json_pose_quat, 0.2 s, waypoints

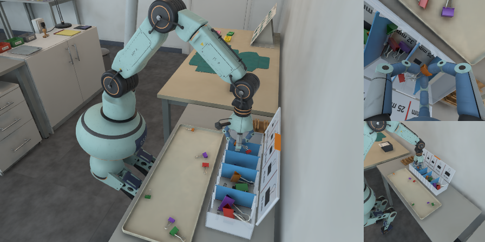R 481 -129 75, 1 0 -100, -5 100 0, 18, tips 0 -18 132, 15 8 132, -14 8 132. Base. Camera 443 -885 714, -19 79 -59, 97 23 0
{"arm": {"position": [0.481, -0.129, 0.075], "rotation": [0.005, -0.023, 1.000, 0.002], "gripper": 0.018, "thumb": [0.000, -0.018, 0.132], "index": [0.015, 0.008, 0.132], "middle": [-0.014, 0.008, 0.132]}, "base": [0.000, 0.000, 0.000]}

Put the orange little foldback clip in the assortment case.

{"arm": {"position": [0.481, -0.130, 0.083], "gripper": 0.026, "thumb": [0.000, -0.023, 0.132], "index": [0.019, 0.010, 0.132], "middle": [-0.018, 0.010, 0.132]}}
